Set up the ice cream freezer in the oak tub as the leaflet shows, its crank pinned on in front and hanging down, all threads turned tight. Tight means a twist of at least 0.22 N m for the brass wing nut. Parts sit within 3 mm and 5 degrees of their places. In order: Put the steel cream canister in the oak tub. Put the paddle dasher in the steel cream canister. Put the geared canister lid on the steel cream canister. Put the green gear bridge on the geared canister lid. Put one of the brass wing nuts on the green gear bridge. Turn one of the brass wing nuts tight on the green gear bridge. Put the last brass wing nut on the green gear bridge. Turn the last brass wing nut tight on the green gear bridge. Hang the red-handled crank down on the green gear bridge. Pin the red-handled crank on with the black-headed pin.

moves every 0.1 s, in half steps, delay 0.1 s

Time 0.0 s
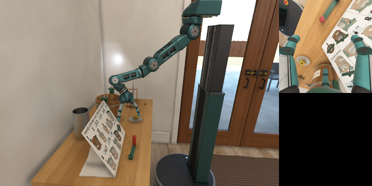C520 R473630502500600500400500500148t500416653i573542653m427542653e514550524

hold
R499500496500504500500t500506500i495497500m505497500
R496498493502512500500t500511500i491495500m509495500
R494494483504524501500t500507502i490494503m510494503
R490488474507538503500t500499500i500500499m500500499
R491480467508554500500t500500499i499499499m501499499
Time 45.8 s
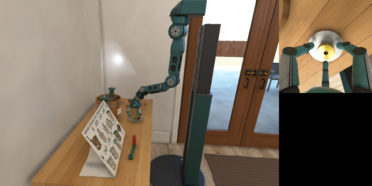C520 R487673575500600500599500516071t500456652i538522652m462522652e556585550

Rt500512500i490494500m510494500
Rt500512500i490494500m510494500
Rt500501500i499500500m501500500
Rt500508496i488493495m512493495
Rt500519492i475486488m524486488
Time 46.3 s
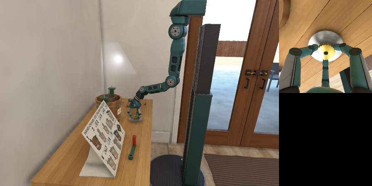C520 R487672575500600500599500516050t500468653i530517653m471517653e556585550

Rt500526488i468481482m531482482
Ri469482483m530483483
Rt500524489
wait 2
R500488500
R500474500
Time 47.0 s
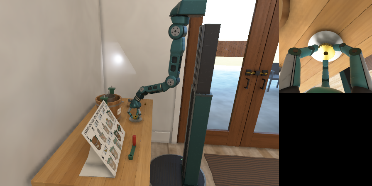C520 R488673575500600500599500516046t500469651i528516651m473516651e556585550

R501452502
R499428503500498500500
R497400503500496500500
R493382503501492497500
R489374504501490497500
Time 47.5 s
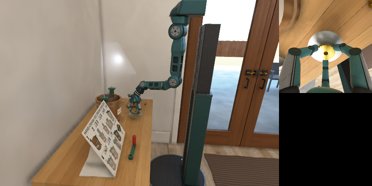C520 R487661576500600500598500517046t500469651i528516651m473516651e561585547

R481372506500488500500
R470372506500486500500
R461376505500484500500
R446382505501480502500
R432390503499480503500
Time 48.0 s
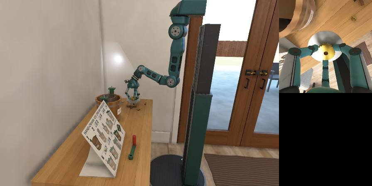C520 R482626577500600501596500529046t500469651i528516651m473516651e555585550

R416400501500478504500
R406410501500478504500
R394426499501476502500
R387440498501476502500
R384462497498476501500
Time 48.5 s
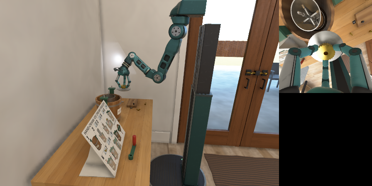C520 R463604577497600501589503545046t500469651i528516651m473516651e529579562

R389484497499476498500
R406504497499480496500
R430516498499486496500
R459516499499492498500
R478510500502494499500
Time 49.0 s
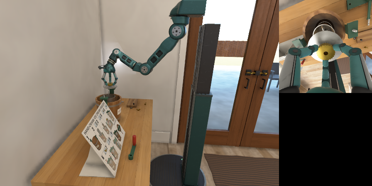C520 R434600576500600500578500562046t500469651i528516651m473516651e507565567

R494504500
hold
R502500499
hold
hold
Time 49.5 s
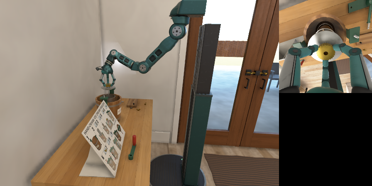C520 R432601576500600500577499564046t500469651i528516651m473516651e504563567

hold
hold
R500502500
R499508498501500502500
R499514498
R500516500
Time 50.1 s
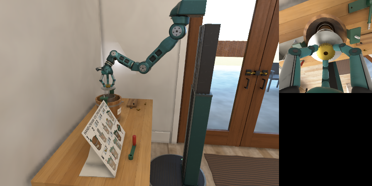C520 R431603576500600501577500564046t500469651i528516651m473516651e505564567

R500518500
R502520499
R502520499
R500520500
R502520499
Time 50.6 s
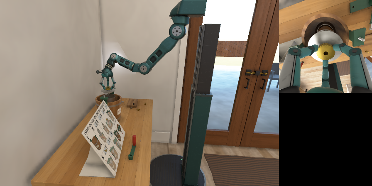C520 R431608576500600501577500564046t500469651i528516651m473516651e506565566

R502522499
R502524499
R500526500
R500526500
R500524500
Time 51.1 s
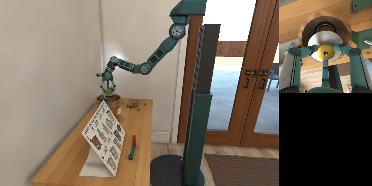C520 R431615576500600501577500564046t500469651i528516651m473516651e507566566

R500520500
R500516500
R502512499
R500506500
R500502500
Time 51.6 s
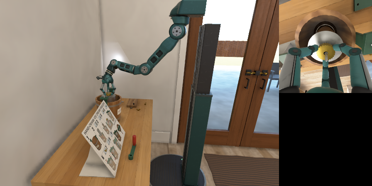C520 R431620576500600501577500564046t500469651i528516651m473516651e508566566

hold
hold
R502500499t500512496i483490493m516491494
Rt500501500i499500500m501500500
Rt500499500i501500500m499500500
Rt500499500i501501500m499501500
Rt500499500i501501500m499501500
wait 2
R500500500
R500492500t500495500i504502500m496502500
R500480500t500493500i505503500m494503500
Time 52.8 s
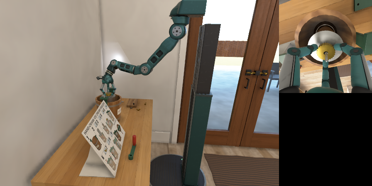C520 R431621576500600501577500564052t500466652i531518652m470517652e508566566

R500460500t500493500
R500440500m496502500
R498434505500502500500m498501501
R495442515500504500500
R487456538499510498500
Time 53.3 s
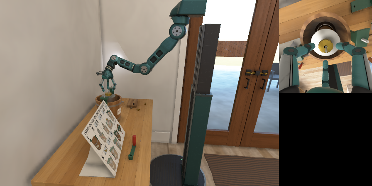C520 R431610576499600501577500564066t500458652i536521652m464521652e507565566

R477470565499518498500t500499501
R468478586497526499500
R468486593497528499500
R474488580500524500500
R484492556501516502500
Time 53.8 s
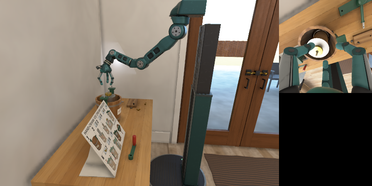C520 R425602593500600499586500550068t500457653i536521652m464521653e500556575

R490494530501508502500
hold
hold
hold
R500500500
